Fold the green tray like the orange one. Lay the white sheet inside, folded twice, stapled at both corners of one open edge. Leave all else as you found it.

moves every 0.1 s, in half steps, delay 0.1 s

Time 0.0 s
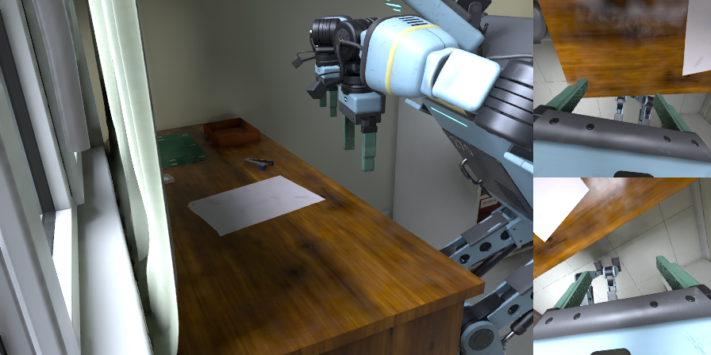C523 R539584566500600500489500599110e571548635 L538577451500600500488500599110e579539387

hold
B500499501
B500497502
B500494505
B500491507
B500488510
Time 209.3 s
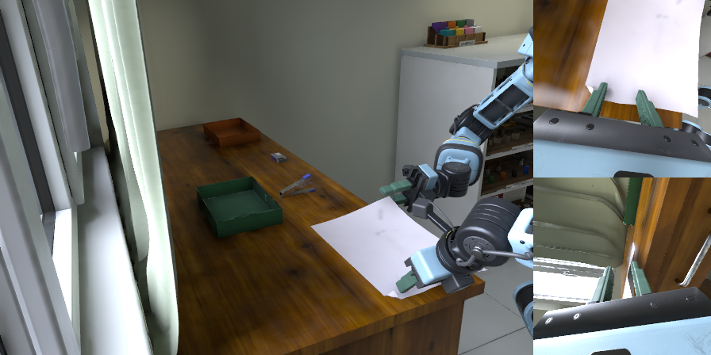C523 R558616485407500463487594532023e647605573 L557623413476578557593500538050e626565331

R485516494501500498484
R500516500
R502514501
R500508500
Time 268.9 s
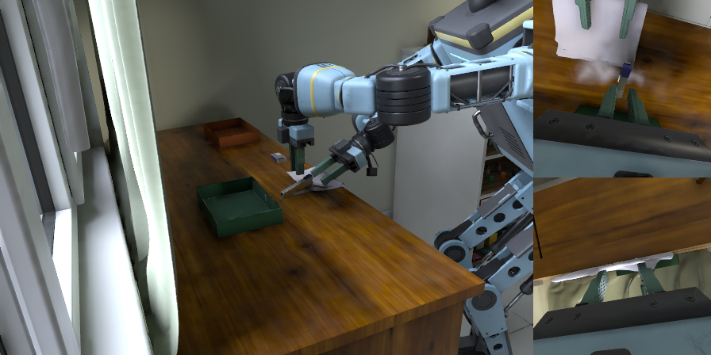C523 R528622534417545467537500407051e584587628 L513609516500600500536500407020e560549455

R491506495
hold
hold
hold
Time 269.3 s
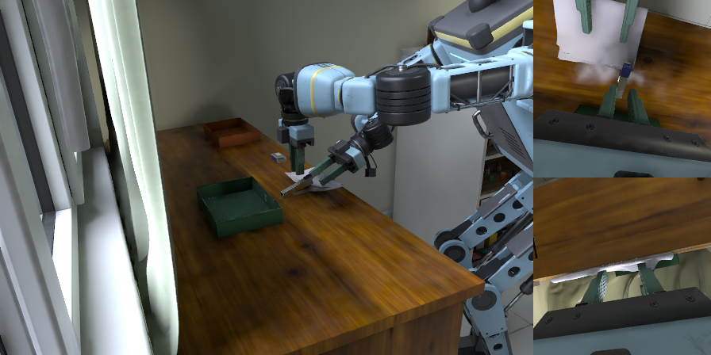C523 R527622533417545467537500407051e583587627 L513609516500600500536500407020e560549455

R496506499
R493506495
hold
R496504499
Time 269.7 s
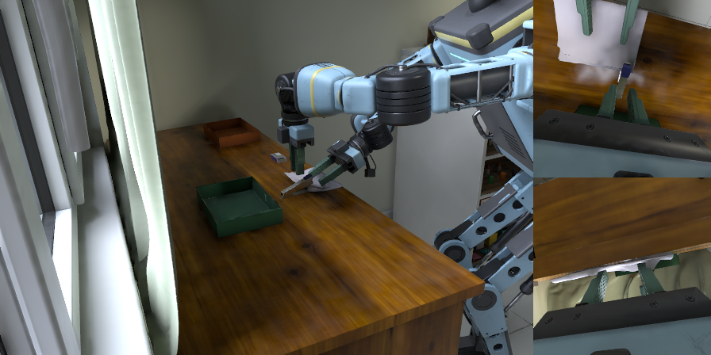C523 R527622532417545467537500407051e583587627 L513609516500600500536500407020e560549455

R499492502
R499476497501502498490
R502454484500500500490
R508442469500500500490
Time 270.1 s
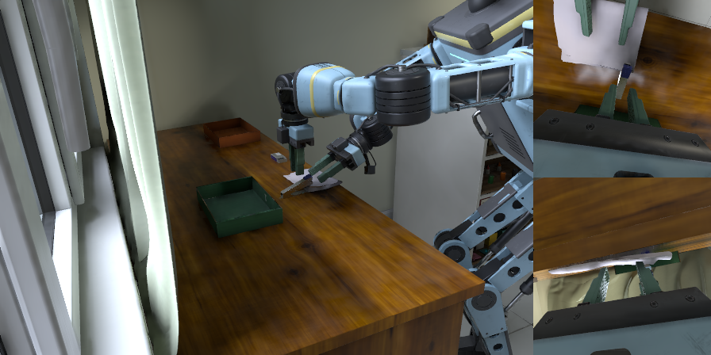C523 R526619531417545467536500407041e582586626 L513609516500600500536500407020e560549455

R506450451500500500470
R502468439
R499484457
R500494483
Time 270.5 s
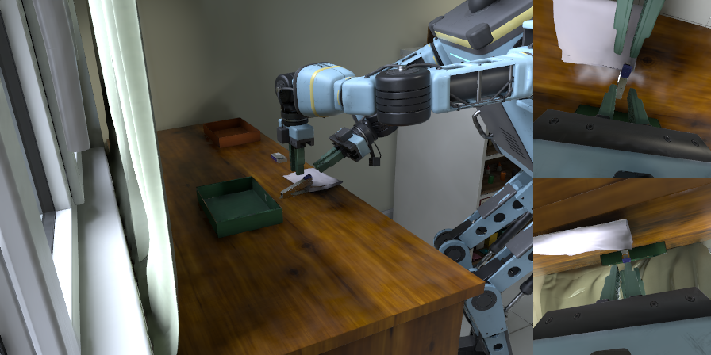C523 R527610521417545467537500407011e578583618 L513609516500600500536500407020e560549455

hold
hold
R496500499500500500497 L509514504500500500480
R493498497500500500490 L519528507
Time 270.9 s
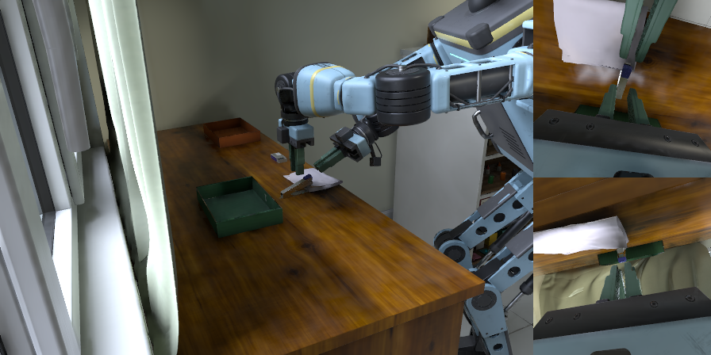C523 R527609520417545467537500407011e577583616 L513609516500600500537500407020e560549455

R489494496 L519534507
R487498495 L511530504
R481512493 L507528503
R476528491 L506528502
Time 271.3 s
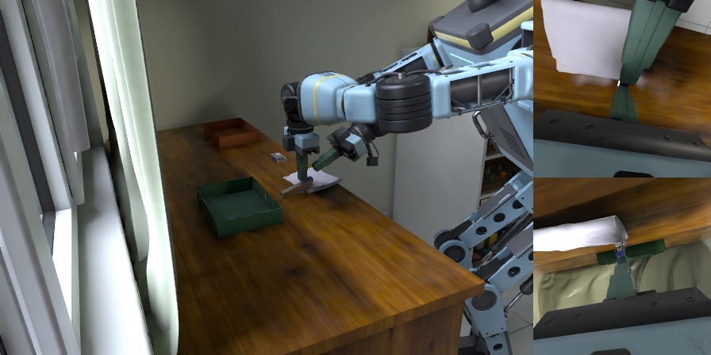C523 R525609519417545467537500407000e577582615 L516616518500600500536500407000e561552454

R481536493 L502520501
R491532496
R498518499
R499510502
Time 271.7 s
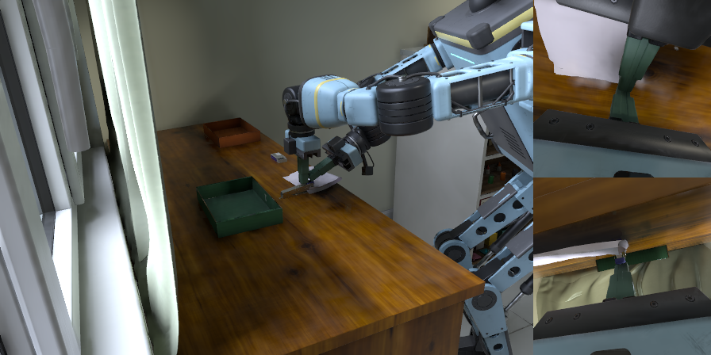C523 R522614518417545467537500407000e577584613 L517617518500600500537501407000e561554454

hold
hold
R499514502 L501518498
R499520502 L501522498
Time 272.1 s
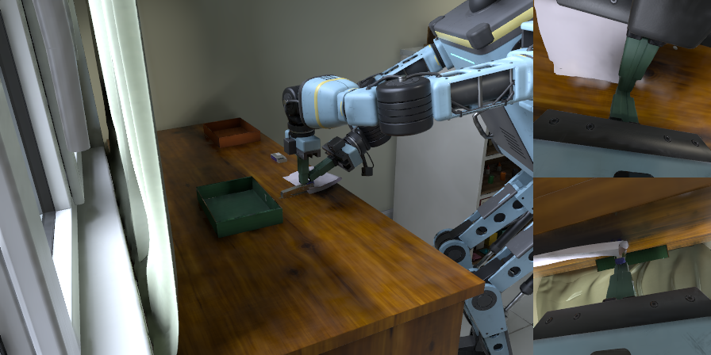C523 R522615518417544467537500407000e578585613 L517617518500600500536501407000e561554454

R502526501 L501526498
R499530502 L500530500
R499534502 L498532499
R499538504 L499534497
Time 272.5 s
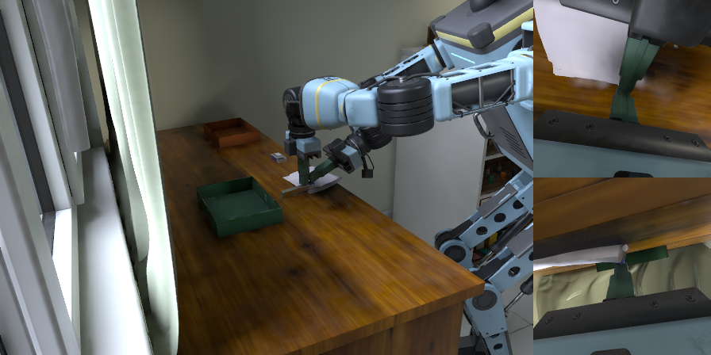C523 R522615518416542467537500407000e578586613 L517618518499600501536501407000e561554454

R499542504 L499538497
R496504500500500500500 L496504500500500500510
L496504500500500500505
hold
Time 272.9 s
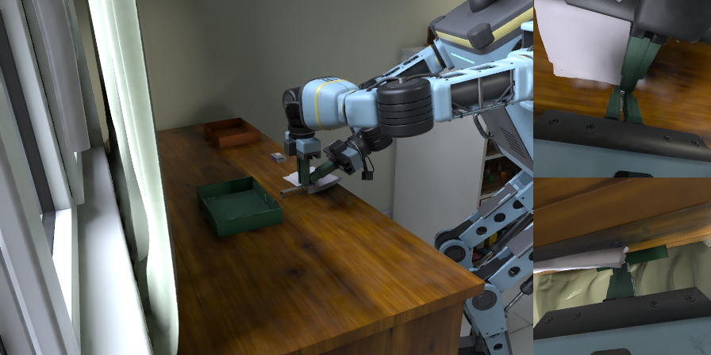C523 R522615518415540466537499407000e579587613 L517618518500600501536501407007e561555455

hold
hold
R497512501
R499516502 L498514499
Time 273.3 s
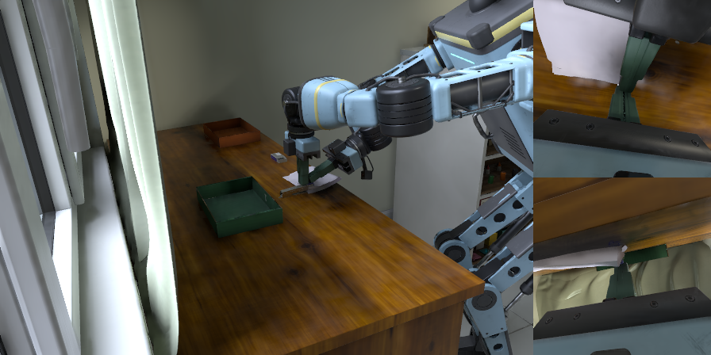C523 R521615517415541466537499407000e579586613 L516618518500600501536501407001e561555455

R499522502 L500520500
R499526502 L498522499
R497526501 L498524499
R497530501502500494500 L498528499
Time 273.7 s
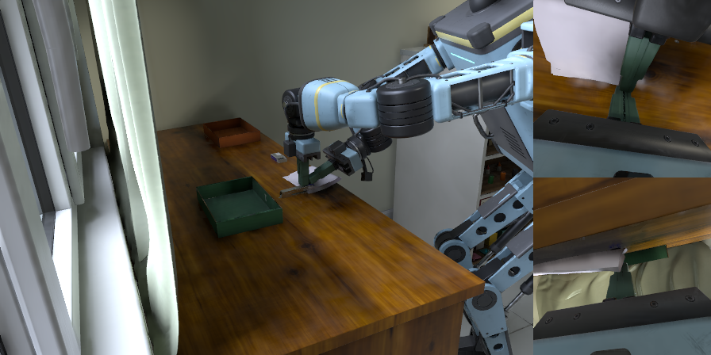C523 R521616517415540466537499407000e579587613 L517618518500600501536501407001e561555455

R497534501 L498532499
R497536501
hold
hold
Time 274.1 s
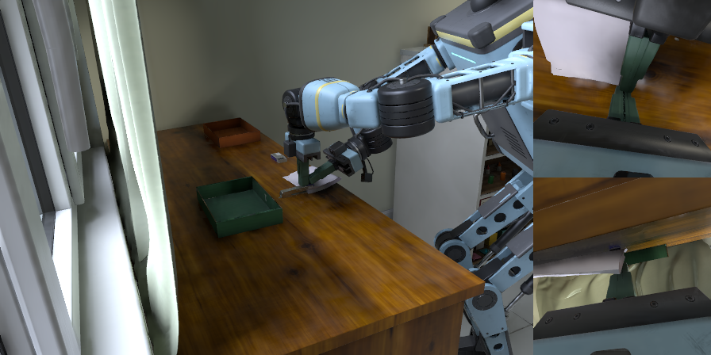C523 R521616517414538466537499407000e579588613 L517619518500600501536501407001e561555455

R500514504 L498518499
R503494508 L499502497498500499519
R518472515507500488500 L499472497
R538462523508500486540 L500450496
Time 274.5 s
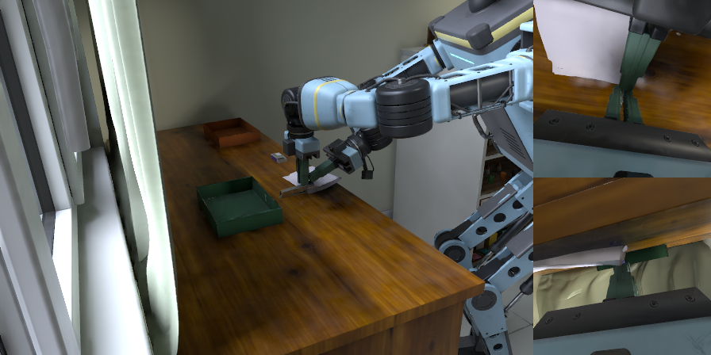C523 R522614518415541466537499407000e579587613 L516617518500600501536501407014e561555455

R549490540506502489540 L498458499
R546520554502502494540 L498480499
R529528541501500498529 L500498500498500499500
hold
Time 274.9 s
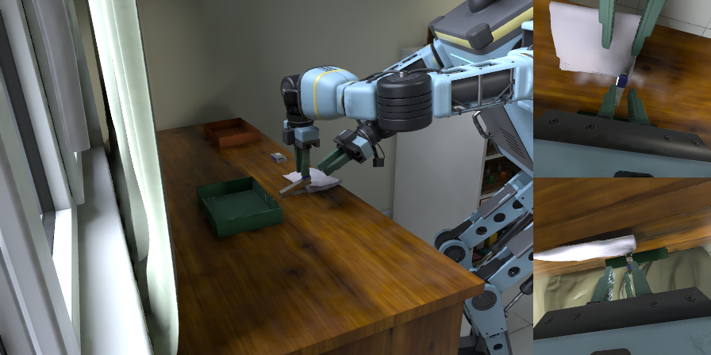C523 R532614527418548468536500407037e580585621 L516610518500600500537500407020e561552454

hold
hold
hold
hold
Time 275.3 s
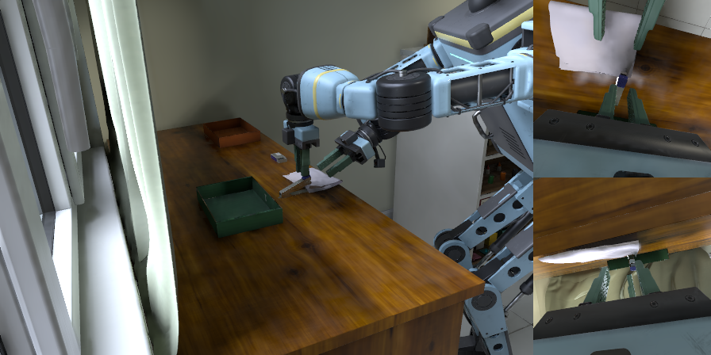C523 R532614528418547468537500407044e581586623 L516610518500600500537500407020e561551454

hold
hold
L499502502
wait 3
R521502512472506496500 L511502534500500500510e496494522
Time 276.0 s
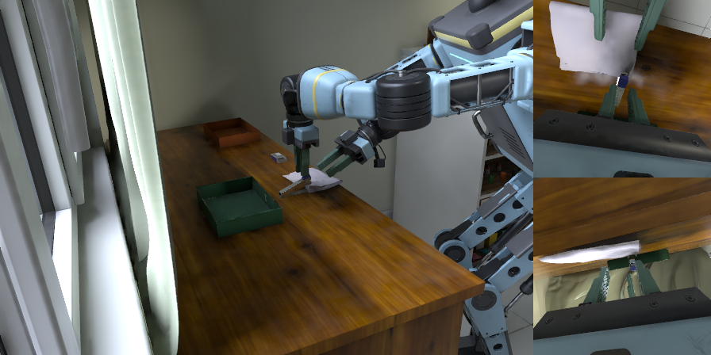C523 R532614528418547468537500407044e581586623 L516611518500600500537500407020e561551454

R542502525442514491500 L521504568500500500520
R552502533429516490500 L526512583
R553500531428516492500 L522528572500500500511
R551500528430516493500 L514554548
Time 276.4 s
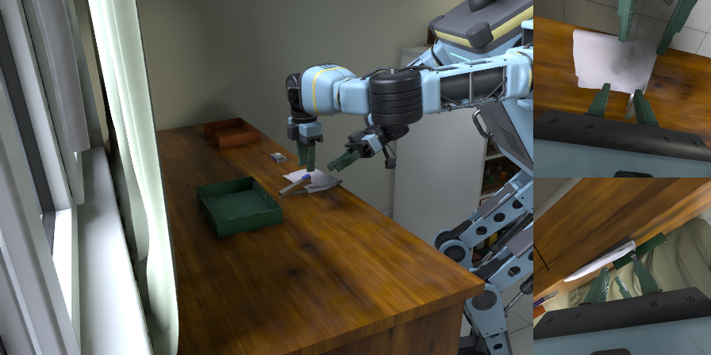C523 R540615533417538458527461412044e591594631 L520612531500600500536500407047e559552462

R551500530431516491500e591552541 L508572524
R547502533429516490500e595546536 L503564510
R545508534429516490500e603544528 L501542503
R540518536431516491500e606540519 L500522500
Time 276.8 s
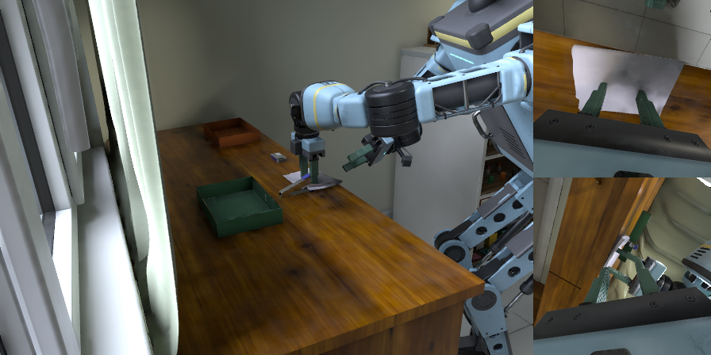C523 R551615539414521453513420441044e611606640 L522624536500600500536500407050e559559469

R529530537431518491500e603536509 L504522500
R515538534431518491500e591530496 L514522503501502498500
R508542531434516492500e575526488 L526522510501506498500
R503528520456508496500 L537522514501508498500
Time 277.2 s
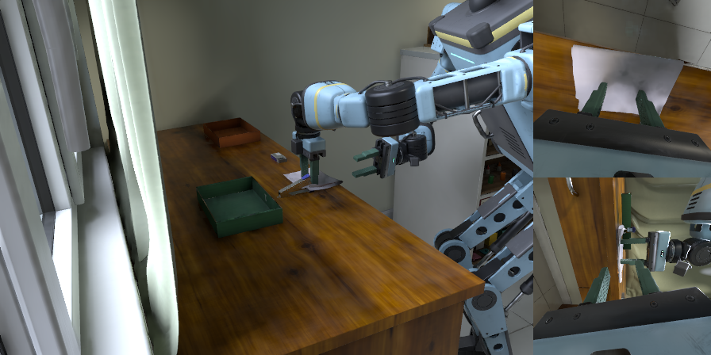C523 R556621547409504458501401486044e632613643 L523624537499600499536500407050e559559469

L540522513501508498500
R497500501496502499500 L538522512501506496500e501506496
L539522510501506496500
R498500499500500500500 L529522507
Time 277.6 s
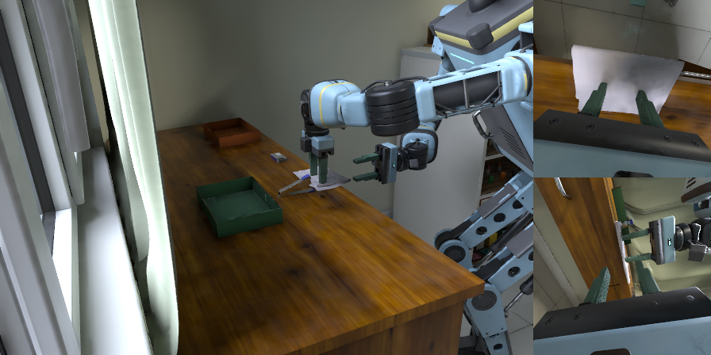C523 R557624549408500460500400500044e638615641 L529624540499600499531500405050e559558469

L516522502
hold
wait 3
R497500503
hold
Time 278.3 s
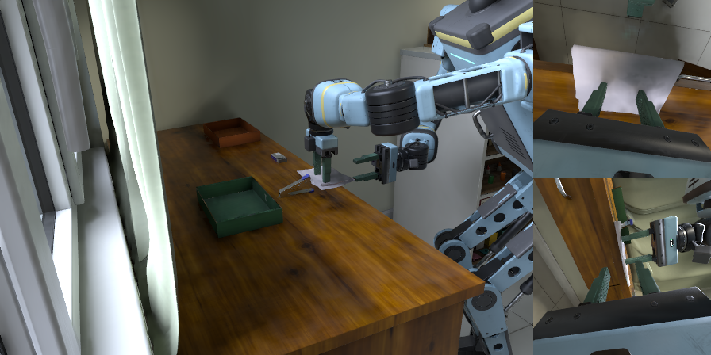C523 R557624548408500460500400500044e638615641 L531624540499600500529500404050e559558469

hold
hold
R470504489
R442506478
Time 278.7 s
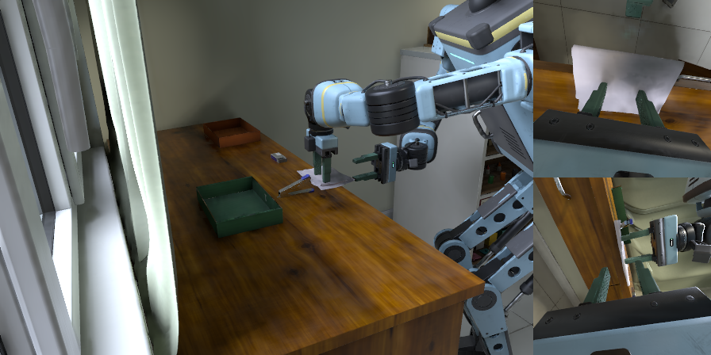C523 R557624549408500460500400500044e638615642 L531624540499600500529500404050e559558469

R440504477
R457504484
R464504487
R468504488
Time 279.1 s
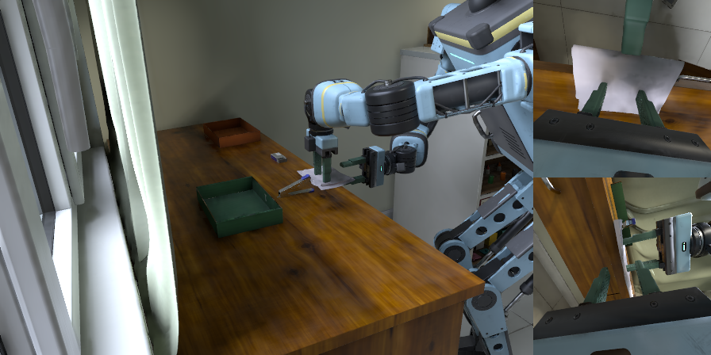C523 R546624544408500460500400500044e631617636 L531624541499600500529500404050e559558469

R479502492
hold
hold
R500502500
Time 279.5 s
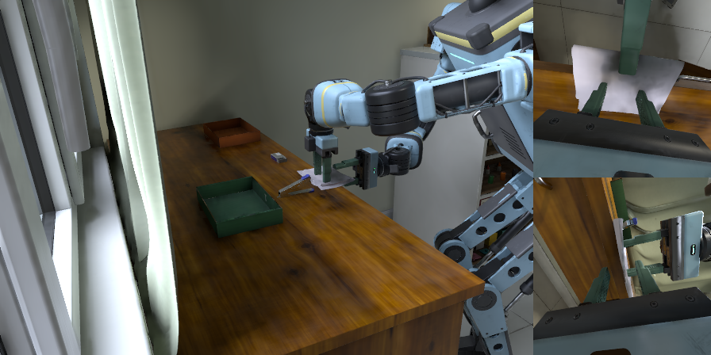C523 R542625543408500460500400500044e628617633 L531624541499600500529500404050e559558469

R500502500500500500460
R500502500500500500460
R498502499500500500460
R498502499500500500472
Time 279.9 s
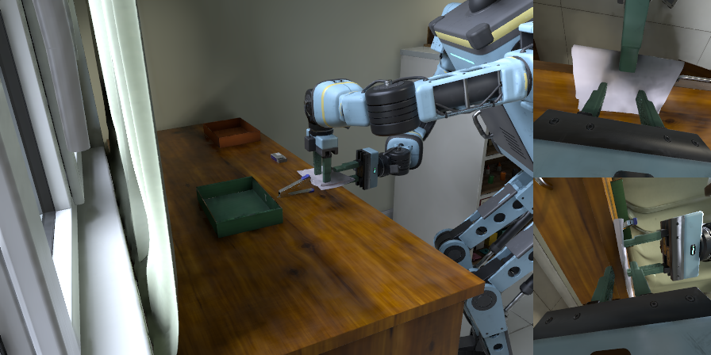C523 R542625543408500460500400500021e628617633 L531624541499600500529500404050e559558469

hold
R499500502
hold
hold
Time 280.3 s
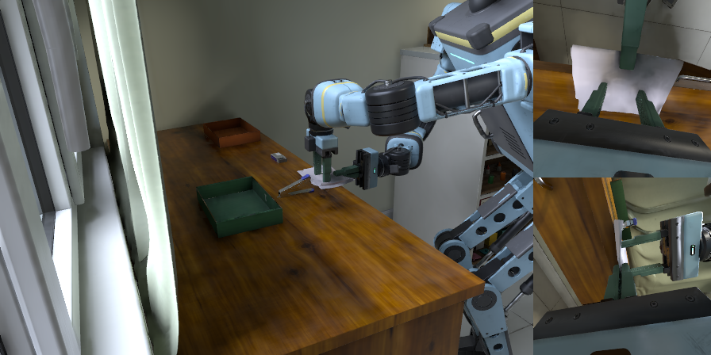C523 R542625543408500460500400500002e628617633 L531624541499600500529500404050e559558469

hold
hold
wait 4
L506476500
L508432497
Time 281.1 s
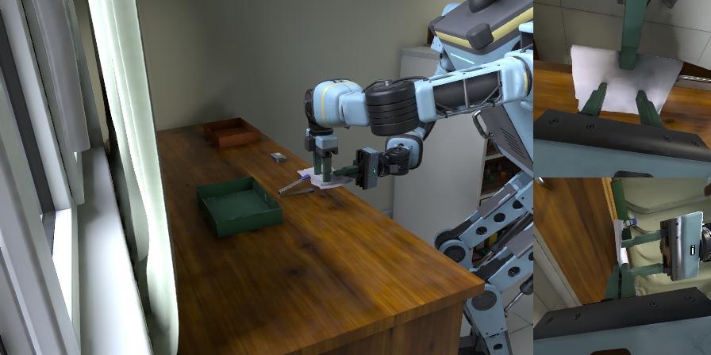C523 R542625543408500460500400500002e628617633 L531624541499600500530500404050e559558469

L505398487
R501500498 L511400470e498446465
L523428440e506454434
R501496498501500498500 L535458415e515474409
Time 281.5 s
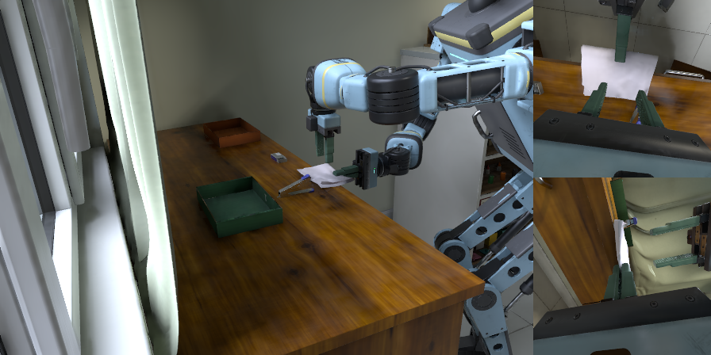C523 R542625543408500460500400500002e628617633 L533607538500600500530500404050e559550464

R507468503504502491500e484488515 L540478400
R513434505506502483500e469476527 L543484399
R509418504509500478500e452470525 L543486399
R504418500509500478500e440470511 L543488399498502499500
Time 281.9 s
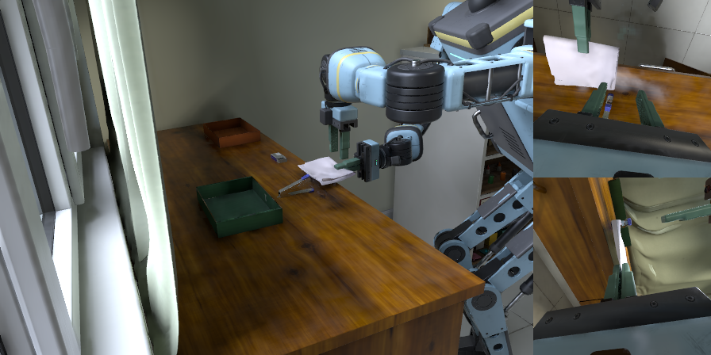C523 R543618544408507461494400498002e625615636 L541600518500600500530500405050e564546443

R499418497509500478500 L541488398
R497424497509500478500 L543490399
R499452497 L543488399
R500484500502498494500 L542488400
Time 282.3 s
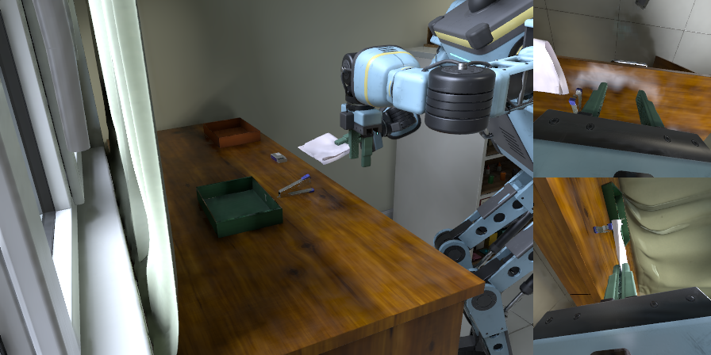C523 R543600544411524462478403491002e611608637 L550597496500600500529500404050e575545423

L542488400
R500500500500500500500 L543488399
L541488398
L538490405
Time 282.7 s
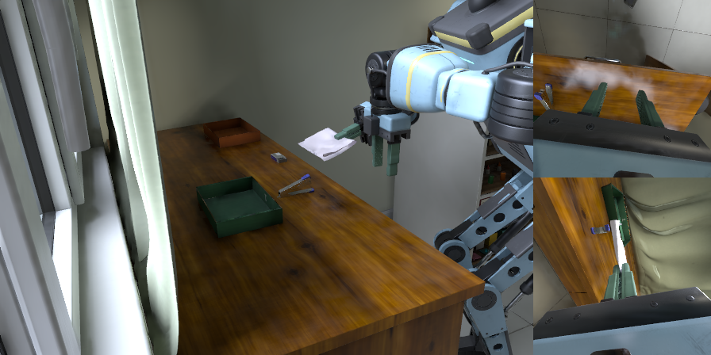C523 R543598544412526461476404490002e609607637 L559595474500600500529500404050e594544405

L524494443
L509498482
L500500500
hold
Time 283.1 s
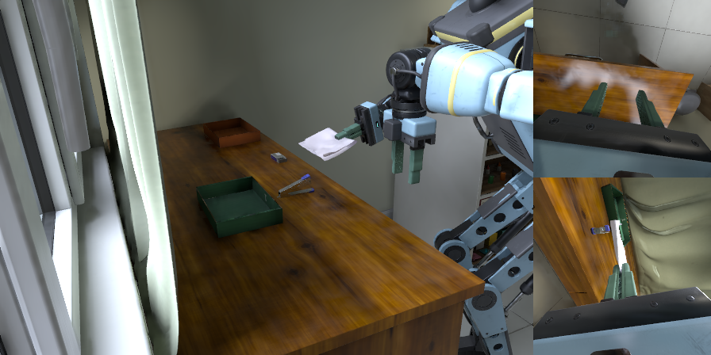C523 R543598543411526461476403490002e610607636 L565593461500600500529500404050e608544397

hold
hold
hold
R503502499
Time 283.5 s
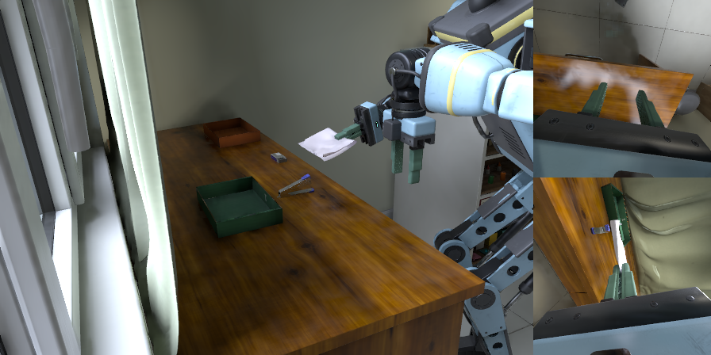C523 R543598543412526461476403490002e610607636 L565593461500600500529500404050e608544397

hold
hold
hold
hold
B503502505
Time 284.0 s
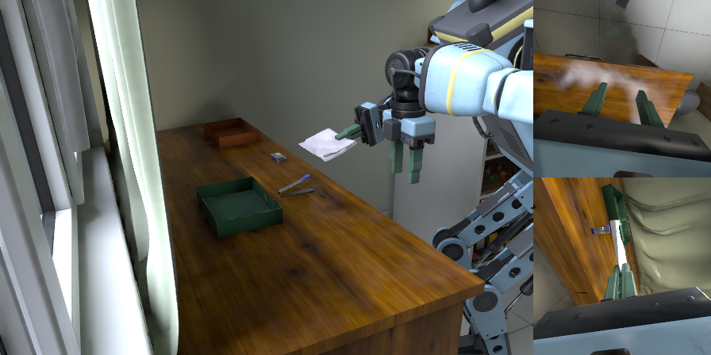C523 R543598543412526461476403490002e610607636 L564593461500600500529500404050e608544397

B512509519
B523518537
R493502495 B532525551
B534527555
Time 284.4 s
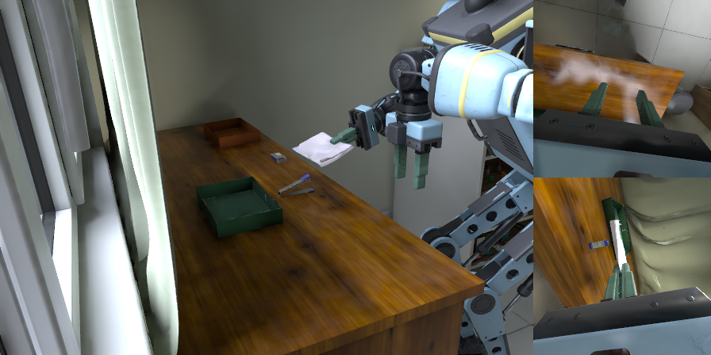C523 R537598530415526455477403488002e600607630 L564593450500600500536500407050e610544391

B530524549
B521517535
B510507516
hold
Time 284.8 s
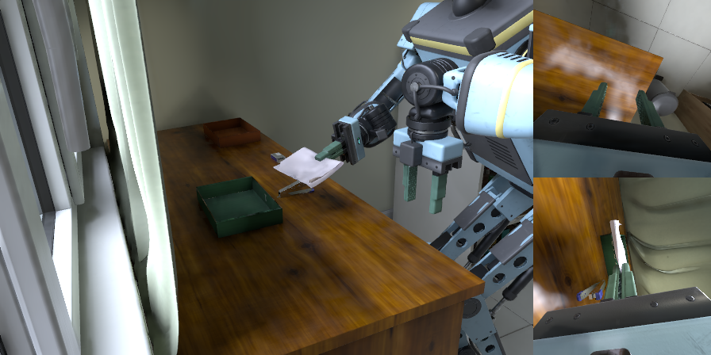C523 R526598504421526445478404485002e574607610 L563593428501600500548500412050e618544375

hold
hold
hold
hold
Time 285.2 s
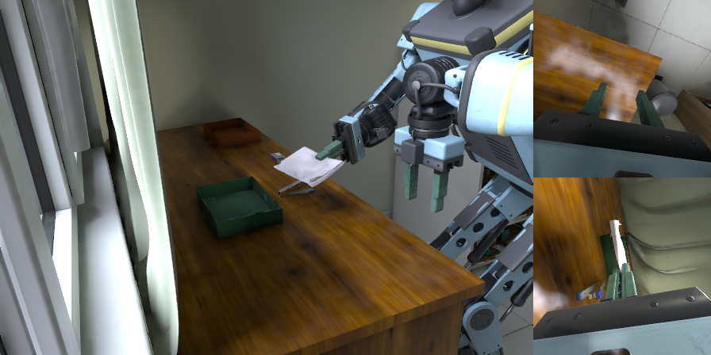C523 R527598506421526445478403485002e573607610 L564593430500600500547500412050e619544375

hold
hold
R462500494505506493500
R423498488508512484500
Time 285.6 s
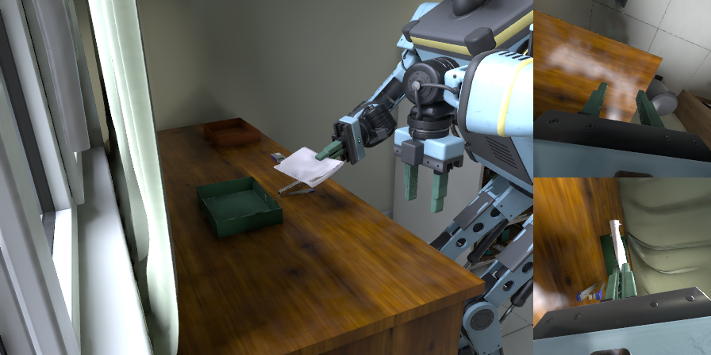C523 R526598505421527445478404485002e573607610 L564593429500600500547500412050e619544375

R408496484510514480500
R409498485510512480500
R411498487510512480500
R411496487510514480500
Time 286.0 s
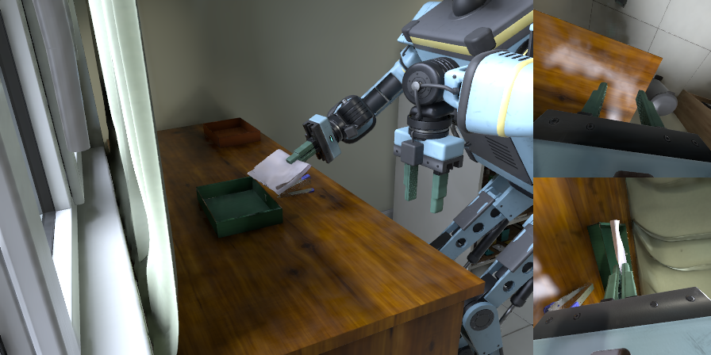C523 R506598502421541455463409481002e563603600 L563593429500600500547500412050e619544375

R411496486512514481500
R413496486512514481500
R413496486509514482500e457450443
R419496488509512482500
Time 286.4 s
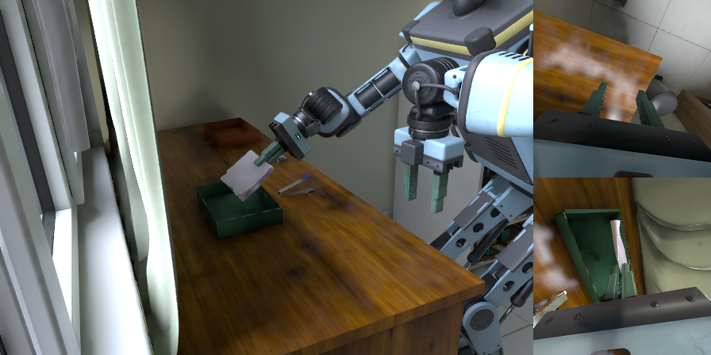C523 R487597499424556467449417479002e553594588 L563593429500600500547500412050e619544375

R449498493506508489500
R484500498
hold
hold
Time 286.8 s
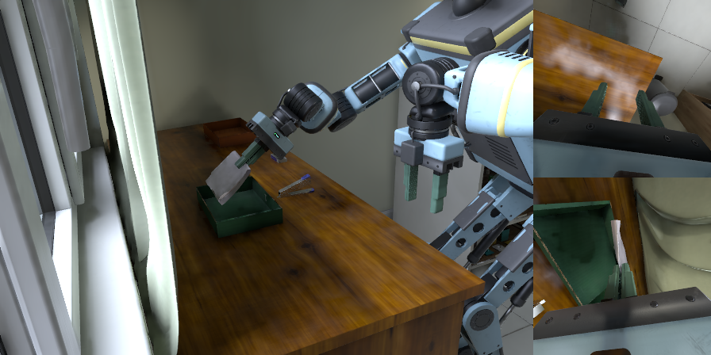C523 R478597497426561473442421479002e548587580 L563593429500600500547500412050e619544375

R500500500
hold
R498500499
R497500501
hold
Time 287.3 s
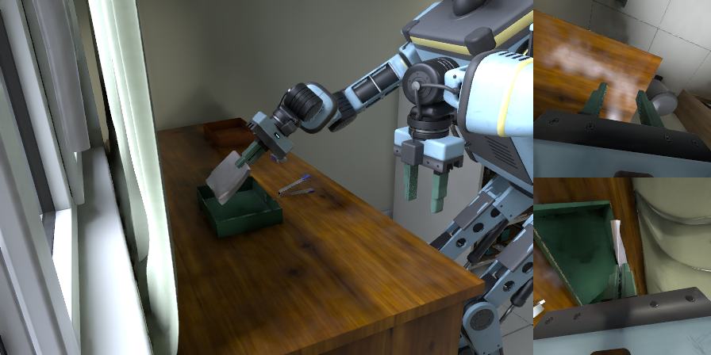C523 R478597497426561473443421479002e548588580 L563593429500600500547500412050e619544375

hold
hold
R500524500503500493500
R498546499505500487500
R498558499506500485500
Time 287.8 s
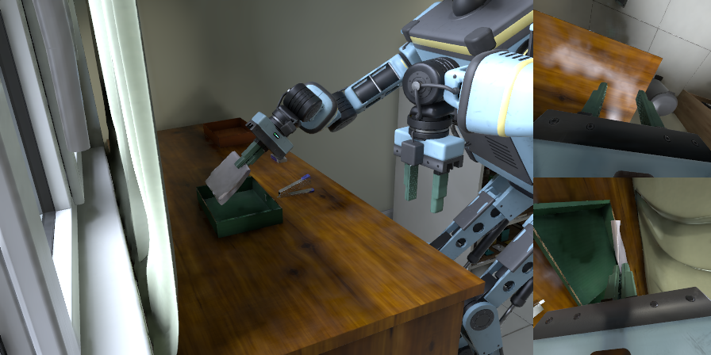C523 R478598498427563473441422478002e548588580 L563593429500600500547500412050e619544375

R500556500504500484500
R512558502
R521554508502500494518
R516536508506500483500
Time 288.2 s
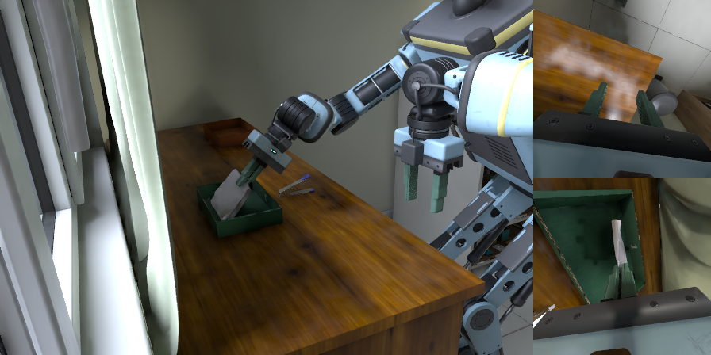C523 R478611498433570475434429476002e550590578 L563593429500600500547500412050e619544375

R504512501512500468531
R499504497516500459500
R501508498517500455508
R504510500517500455500
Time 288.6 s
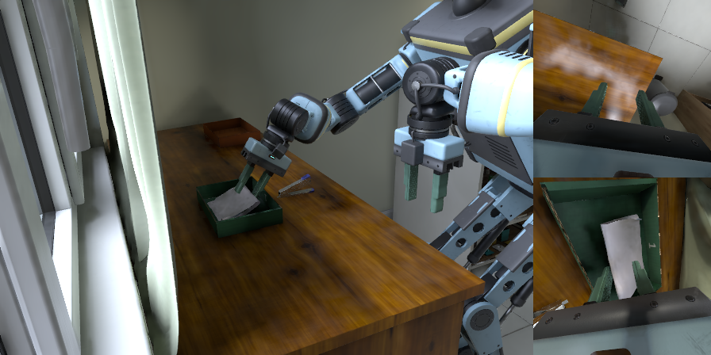C523 R480616498449584481421445471035e548587573 L563593429500600500547500412050e619544375

R506510502514500458500
R506506502507500475500
R502498501504500491500
R502484501
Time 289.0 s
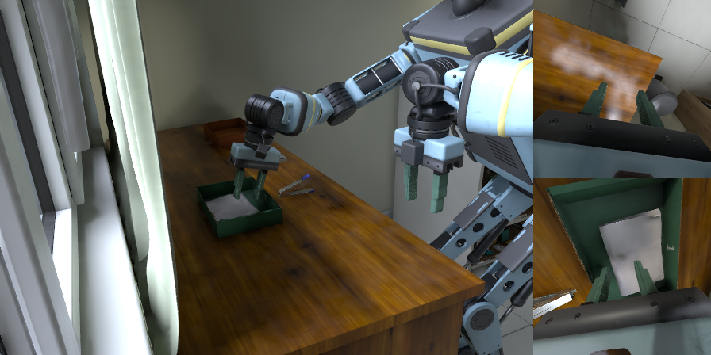C523 R481618499474596490410472467041e545577563 L563593429500600500547500412050e619544375

R502468501
R502460501
R502456501
R506446502
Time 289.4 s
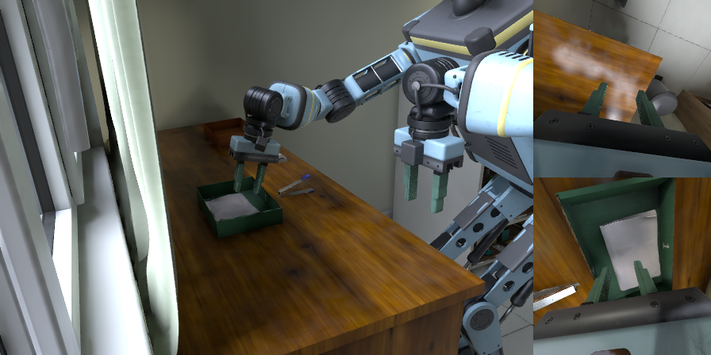C523 R481612499474596491410473467041e544575562 L563593429500600500547500412050e619544375

R509436504
R511432504
R509434504
R506460502
